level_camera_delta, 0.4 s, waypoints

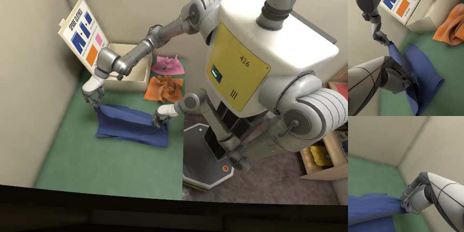R -354 707 468, -11 98 -17, -71 -20 -68, 0, tips 17 42 133, 24 56 135, 3 50 134, -11 50 131. L -29 763 397, -14 95 -27, 96 7 -27, 0, tips 20 -56 130, 25 -70 135, 6 -68 134, -11 -65 131. Base. Camera 1654, 3 87 50, 100 -3 0

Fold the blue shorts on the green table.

R500530534497501497500t503526488i497482492m503493495r500502501 L502518521495501496500t501481490i498518494m500506498r500500500 B500500500
